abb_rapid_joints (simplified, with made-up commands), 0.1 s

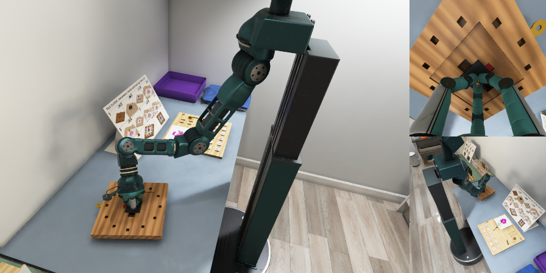R joints -34 26 78 40 -99 102, 415 305 63, 1 -1 -100, 50 -87 1, 2, tips 0 -9 152, 8 5 152, -8 5 152. Torso joints 703. Base. Camera 88 841 857, 12 -79 -60, -97 -21 9
MoveAbsJ [-33.8,25.9,78.2,39.6,-98.5,101.9], v10, fine, tool0;
g_MoveTo 2.4;
Set_thumb [0.0,-9.4,151.7];
Set_index [8.5,4.9,152.2];
Set_middle [-8.1,4.6,152.1];
Set_torso [702.9];
Set_base [0.0,0.0,0.0];

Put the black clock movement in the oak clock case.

MoveAbsJ [-33.8,26.1,78.4,39.6,-98.8,102.1], v40, fine, tool0;
g_MoveTo 3.7;
Set_thumb [0.0,-10.4,151.2];
Set_index [9.5,5.4,151.8];
Set_middle [-9.1,5.2,151.6];
